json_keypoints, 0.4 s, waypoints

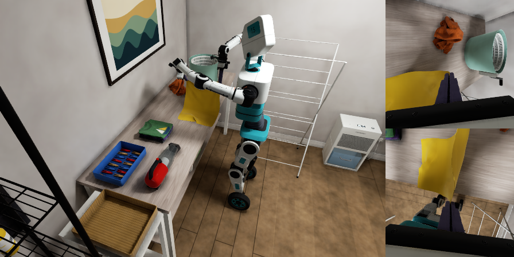R 317 -125 246, 0 19 -98, 4 -98 -19, 2. L 601 -110 240, 0 -63 -78, 1 -78 63, 2. Base. Camera -74 1512 1111, 28 -73 -62, -93 -36 0
{"right": {"points": [317.7, -147.5, 363.5, 316.8, -114.2, 247.7, 317.8, -135.7, 243.6]}, "left": {"points": [600.4, -34.0, 332.7, 600.9, -118.2, 246.6, 600.7, -101.3, 232.8]}, "base": [0.0, 0.0, 0.000]}

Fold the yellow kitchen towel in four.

{"right": {"points": [317.2, -148.3, 362.8, 316.6, -117.3, 246.5, 317.5, -137.0, 242.9]}, "left": {"points": [600.6, -36.4, 331.2, 601.4, -120.0, 244.5, 601.2, -104.4, 231.9]}, "base": [0.1, 0.0, 0.000]}
